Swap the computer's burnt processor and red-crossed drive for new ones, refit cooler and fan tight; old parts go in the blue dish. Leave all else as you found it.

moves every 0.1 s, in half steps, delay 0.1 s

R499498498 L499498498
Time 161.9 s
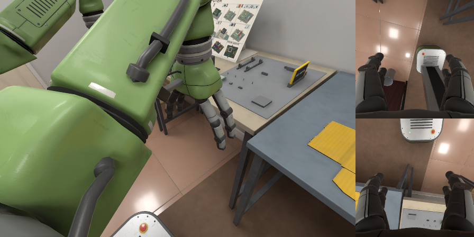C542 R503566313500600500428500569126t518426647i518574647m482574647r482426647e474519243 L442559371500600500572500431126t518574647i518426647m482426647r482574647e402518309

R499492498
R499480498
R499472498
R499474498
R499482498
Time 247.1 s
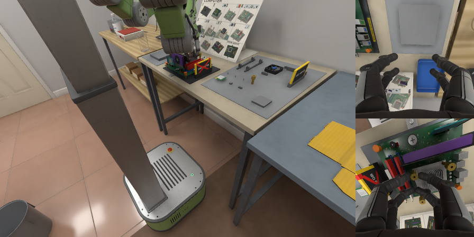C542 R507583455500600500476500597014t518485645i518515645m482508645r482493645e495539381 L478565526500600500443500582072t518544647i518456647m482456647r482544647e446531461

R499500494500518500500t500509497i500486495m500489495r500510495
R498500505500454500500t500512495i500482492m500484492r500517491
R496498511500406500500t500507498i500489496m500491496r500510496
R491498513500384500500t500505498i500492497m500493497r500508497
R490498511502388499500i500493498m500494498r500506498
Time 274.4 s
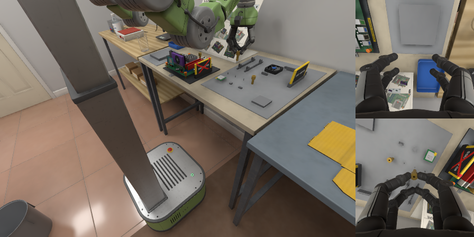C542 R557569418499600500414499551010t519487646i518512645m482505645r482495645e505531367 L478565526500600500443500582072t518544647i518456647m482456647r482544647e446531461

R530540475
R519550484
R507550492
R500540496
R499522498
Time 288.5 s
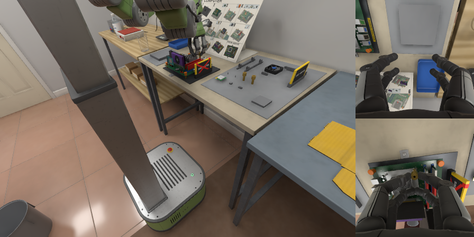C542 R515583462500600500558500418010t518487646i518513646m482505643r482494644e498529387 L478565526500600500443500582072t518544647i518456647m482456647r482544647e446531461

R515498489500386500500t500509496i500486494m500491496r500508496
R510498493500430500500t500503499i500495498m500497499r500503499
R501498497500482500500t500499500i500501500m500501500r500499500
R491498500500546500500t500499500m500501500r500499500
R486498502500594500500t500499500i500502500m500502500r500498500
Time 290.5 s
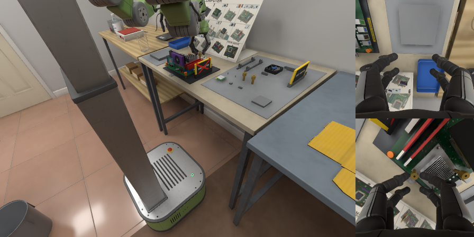C542 R519583469500600500404500527021t518481646i518518647m482518647r482481647e501531395 L478565526500600500443500582072t518544647i518456647m482456647r482544647e446531461

R512498483502620499500
R509500481500620500500
R506500480500620500500t500502500i500498500m500498500r500503500
R502498481500620500500i500496499m500496499r500503499
R498498481500612500500t500506498i500491497m500490497r500509497
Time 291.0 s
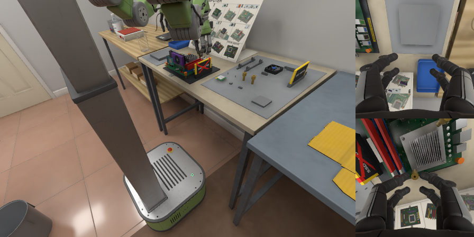C542 R523583466500600500481500598020t518482646i518518647m482518647r482482647e501533392 L478565526500600500443500582072t518544647i518456647m482456647r482544647e446531461

R499498487500572500500t500503500i500496500m500496500r500504500
Rt500503501i500502501m500498501
Rt500498501i500500501m500502501r500498501
Rt500504498i500492497m500493497r500506498
Rt500509495i500484493m500486493r500513494
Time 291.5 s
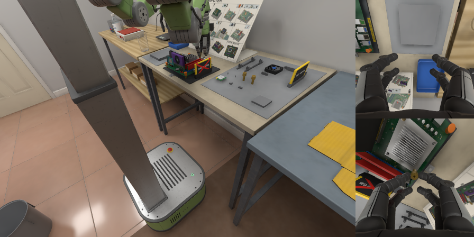C542 R522583463500600500534500594014t518485647i518515647m482512646r482487646e501534390 L478565526500600500443500582072t518544647i518456647m482456647r482544647e446531461

Rt500514495i500479491m500481492r500518492
R499498498502492499500i500481492m500487494
R500498504502450499500
R501498511500406500500
R498498514500384500500
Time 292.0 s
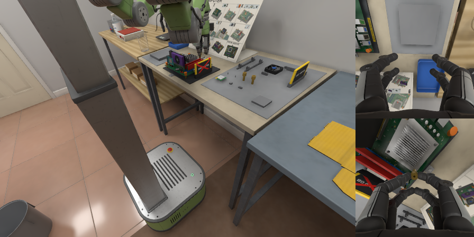C542 R523583464500600500520500598009t518487646i518512646m482504643r482493644e501534391 L478565526500600500443500582072t518544647i518456647m482456647r482544647e446531461

R493500514500380500500
R491498513500378500500
R487498510500378500500
R484498508500380500500
R482500504500380500500
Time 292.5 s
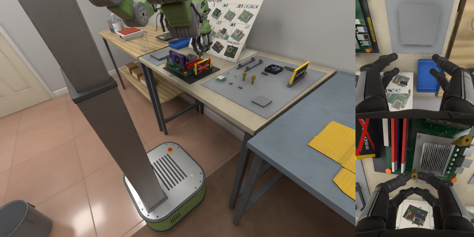C542 R521583468500600500423500563010t518487646i518513646m482504643r482493644e501531394 L478565526500600500443500582072t518544647i518456647m482456647r482544647e446531461

R482498500500380500500
R480498496500378500500
R482500491500378500500
R483498488501378502500
R486498484501380502500
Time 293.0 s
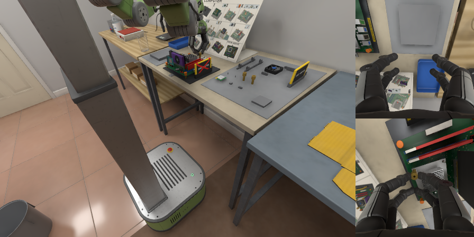C542 R516583469500600500409500459009t518487646i518513646m482504643r482493644e499530394 L478565526500600500443500582072t518544647i518456647m482456647r482544647e446531461

R488500484500380500500
R493500481500378500500
R497498479500378500500
R501498478500380500500
R503500479500380500500
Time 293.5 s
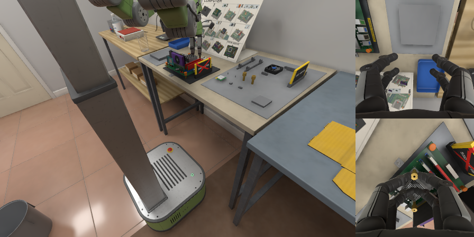C542 R514583465500600500496500400009t518487646i518512646m482504643r482493644e498530390 L478565526500600500443500582072t518544647i518456647m482456647r482544647e446531461

R509500481500380500500
R512498483500378500500e502498490
R514498487500378500500e504496494
R515500489500388500500t500509496i500486494m500491496r500509496e505496496
R510500493500430500500t500503499i500495499m500497499r500503499
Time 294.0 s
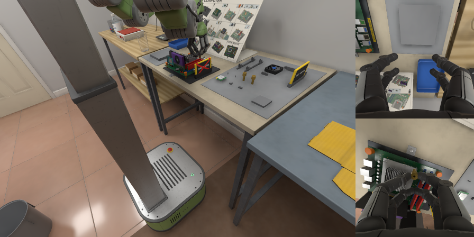C542 R516583461500600500588500452009t518487646i518512646m482504643r482493644e498529386 L478565526500600500443500582072t518544647i518456647m482456647r482544647e446531461

R501500497500482500500t500499500i500501500m500501500r500499500
R491500500500546500500t500499500i500501500m500501500r500499500
R486498504500594500500t500498500i500502500m500502500r500499500
R485498509500616500500t500498500i500502500m500502500r500498500
R487498510500620500500t500497500i500503500m500503500r500497500
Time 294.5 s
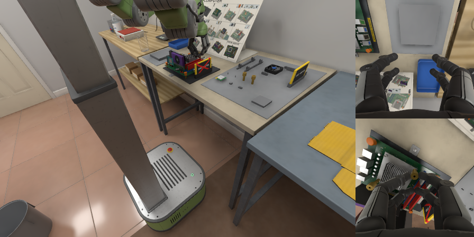C542 R516583461500600500586500449014t518485647i518515647m482506644r482491644e498529386 L478565526500600500443500582072t518544647i518456647m482456647r482544647e446530461

R491498513500622500500t500498500i500502499
R493498514500622500500m500506501r500496501
R496498515502620499500i500501500m500507502r500495502
R501498515502620499500m500507502r500495502
R507498514500622500500m500505502r500496501
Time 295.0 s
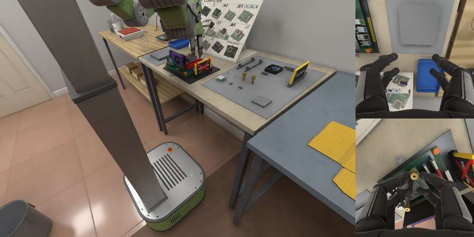C542 R514583465500600500493500400020t518482647i518517646m482513645r482486645e498530390 L478565526500600500443500582072t518544647i518456647m482456647r482544647e446530461

R510498513500622500500r500497501
R514498511500620500500
R515498508500620500500m500501500
R517498503502622499500m500501500
R517498499502622499500
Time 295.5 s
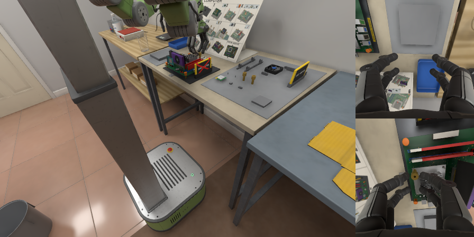C542 R517583469500600500408500462020t518482647i518518646m482517647r482482647e499530394 L478565526500600500443500582072t518544647i518456647m482456647r482544647e446530461

R517500494500620500500
R516498492500620500500
R514500487500620500500
R513498485502622499500
R511498481500622500500
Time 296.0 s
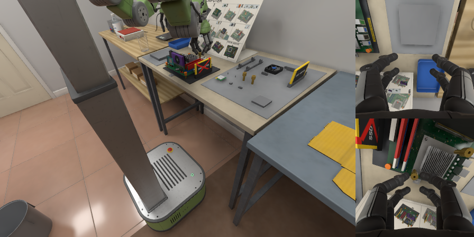C542 R521583468500600500424500565020t518482647i518518646m482518647r482482647e501531394 L478565526500600500443500582072t518544647i518456647m482456647r482544647e446530461

R506498480500622500500t500502500i500498500m500498500r500502500
R501498479500620500500t500504499i500495499m500495499r500505499
R500500480500612500500t500502500i500498500m500498500r500502500
R499500487500570500500t500504500i500496500m500496500r500505500
R499498494500526500500t500501500i500499500m500499500r500502500
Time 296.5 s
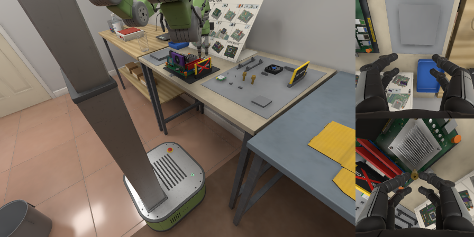C542 R523583464500600500523500597015t518485646i518515646m482515646r482485646e501534391 L478565526500600500443500582072t518544647i518456647m482456647r482544647e446530461

Rt500506498i500491497m500491497r500509497
Rt500511495i500484493m500485493r500515493
Rt500513494i500481491m500483492r500517492
R499498498i500482492
R499498498502492499500t500513495i500481492m500488495
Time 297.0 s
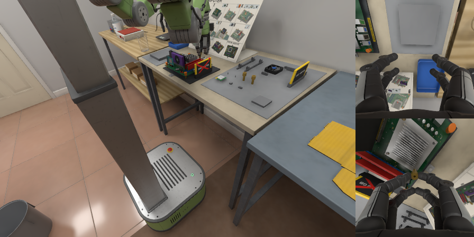C542 R522583463500600500534500594010t518487646i518513646m482506643r482495643e501534390 L478565526500600500443500582072t518544647i518456647m482456647r482544647e446530461

R501498506502450499500
R500498513500406500500
R499498516500384500500
R494498516500380500500
R489498514500380500500
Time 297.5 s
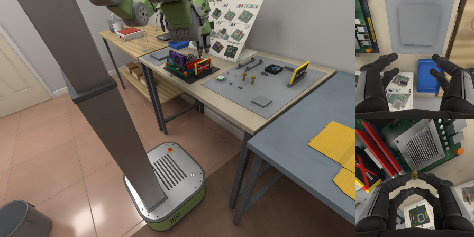C542 R523583466500600500478500598009t518487646i518513646m482506643r482495643e501533392 L478565526500600500443500582072t518544647i518456647m482456647r482544647e446530461

R487498510500380500500
R486498507500378500500
R482498504500378500500
R480498500500378500500
R480498496501380502500
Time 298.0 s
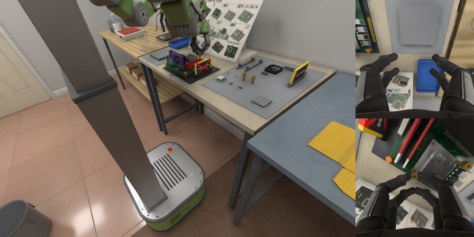C542 R519583469500600500403500523009t518487646i518513646m482506643r482495643e500530395 L478565526500600500443500582072t518544647i518456647m482456647r482544647e446530461

R483498492501380502500
R483498488500380500500
R486498484502380499500
R490498483500380500500
R493498481500380500500
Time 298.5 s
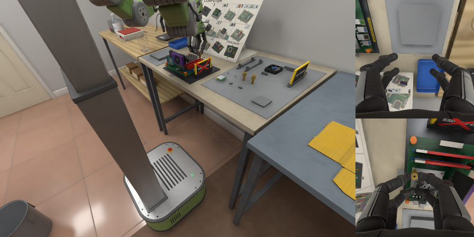C542 R515583468500600500435500424009t518487646i518513646m482506643r482495643e499530392 L478565526500600500443500582072t518544647i518456647m482456647r482544647e446530461

R497498479500378500500
R501498479500378500500
R504498480500380500500
R509498481502380499500
R512498483502378499500
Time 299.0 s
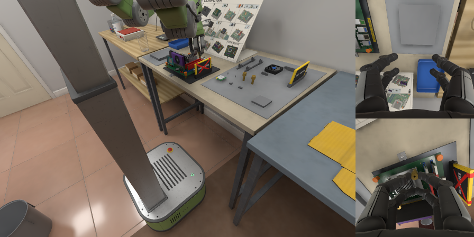C542 R514583463500600500539500408009t518487646i518513646m482506643r482495643e498530388 L478565526500600500443500582072t518544647i518456647m482456647r482544647e446530461

R514498487500378500500
R515498491500388500500t500510496i500486494m500491496r500509496
R510498493500430500500t500503499i500495499m500497499r500503499
R503498496499482498500t500499500i500501500m500501500r500499500
R494500501499544498500t500499500i500501500m500501500r500499500
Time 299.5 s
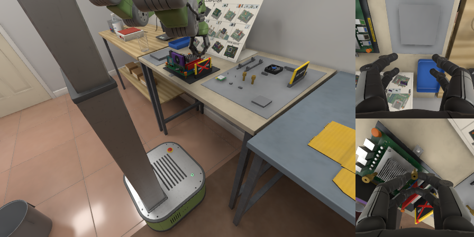C542 R517583460500600500598501479010t518487647i518513646m482506644r482494644e498528386 L478565526500600500443500582072t518544647i518456647m482456647r482544647e446530461

R486500504500594500500t500499500i500502500m500502500r500498500
R484498508500618500500t500498500i500502500m500502500r500498500
R485498511500622500500t500497500i500504500m500503500r500497500
R491500513502620499500
R493498514502620499500i500502500m500506501r500494501
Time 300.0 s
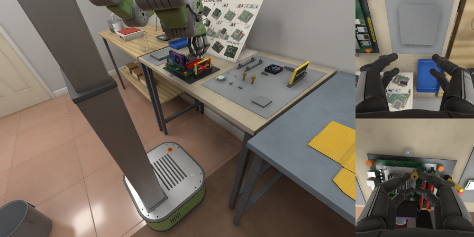C542 R515583463500600500556500417017t518483647i518516647m482509644r482491644e498529388 L478565526500600500443500582072t518544647i518456647m482456647r482544647e446530461

R496498515500622500500m500506502r500494502
R501498515501622502500m500506502r500494502
R507498514500620500500m500504502
R510498513500620500500m500503501r500497501
R513498509500622500500
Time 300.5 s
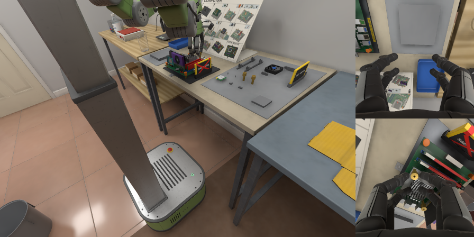C542 R514583467500600500451500413021t518482647i518518647m482517646r482484646e498530392 L478565526500600500443500582072t518544647i518456647m482456647r482544647e446530461

R514500507502622499500
R517498503502620499500
R517498499500620500500
R517498494500620500500
R516498492500620500500
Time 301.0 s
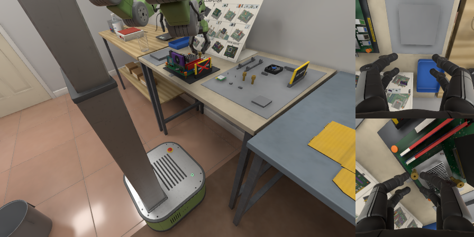C542 R518583469500600500400500505021t518482647i518518647m482518647r482482647e500530395 L478565526500600500443500582072t518544647i518456647m482456647r482544647e446530461

R515498489500622500500
R513500485500622500500
R509498482500622500500
R506498480500620500500t500502500i500498500m500498500r500502500
R503500479500620500500t500505498i500494498m500494498r500506498
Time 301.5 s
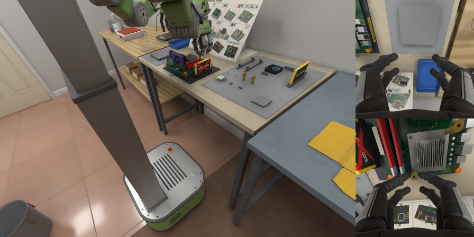C542 R522583467500600500460500592021t518482647i518518647m482518647r482482647e501532393 L478565526500600500443500582072t518544647i518456647m482456647r482544647e446530461

R500500480500612500500t500503500i500498500m500498500r500502500
R499498487502572499500t500505500i500496500m500496500r500504500
Rt500499501m500497501r500503501
Rt500502499i500497499m500497499r500503499
Rt500507497i500490496m500491496r500509496
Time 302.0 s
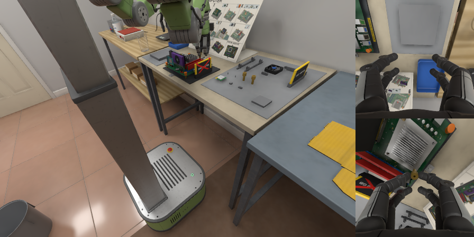C542 R522583463500600501534499594013t518486647i518515647m482513646r482487646e501534390 L478565526500600500443500582072t518544647i518456647m482456647r482544647e446530461

Rt500513494i500484492m500485492r500515492
Rt500513494i500483492m500486493r500514493
R499498498500492500500t501514494i500482492m500489495r500511495
R500498504500450500500
R501498513500406500500
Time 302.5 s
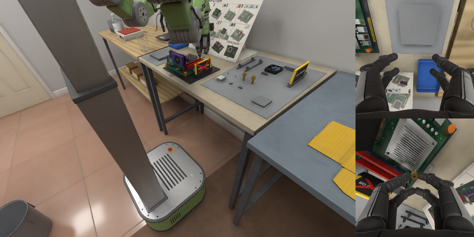C542 R522583463500600500532500595010t518487646i518513645m482506643r482494643e501534390 L478565526500600500443500582072t518544647i518456647m482456647r482544647e446530461

R499498516500384500500
R494498516500380500500
R489498514500380500500
R487498510500378500500
R484498508500380500500
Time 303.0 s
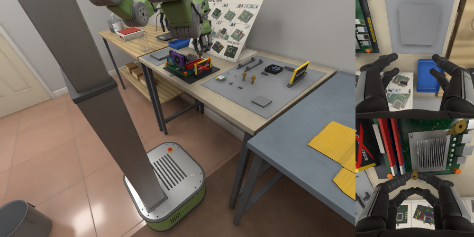C542 R522583468500600500438500579009t519487646i518513645m482506643r482494643e501531394 L478565526500600500443500582072t518544647i518456647m482456647r482544647e446530461

R482498504500380500500
R482498500501378502500
R480498496501380502500
R482498491500380500500
R483498488502380499500
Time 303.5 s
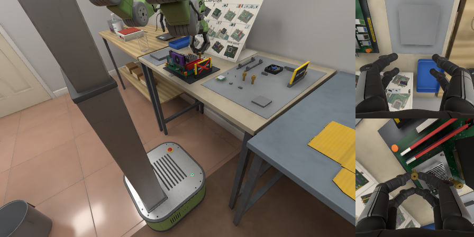C542 R517583469500600500402500480009t519487646i518513646m482506643r482494643e500530395 L478565526500600500443500582072t518544647i518456647m482456647r482544647e446530461

R486498484500378500500
R490498483500378500500
R493498481500378500500t499513494i501482492
R497498479500380500500i501482492
R501498479500380500500i502482492
